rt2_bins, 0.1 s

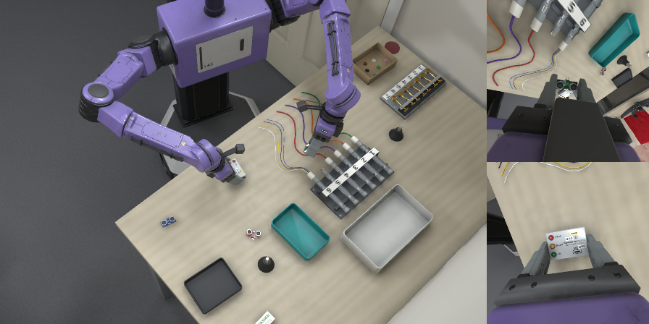R 497 -138 27, -4 46 -89, 100 8 0, 69. L 584 82 166, 12 -35 -93, 70 -63 33, 41. Base. Camera 1202 -474 1580, -41 22 -89, 42 91 3

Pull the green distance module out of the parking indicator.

0 128 128 128 128 128 128 95 135 137 126 137 121 120 171 128 128 128
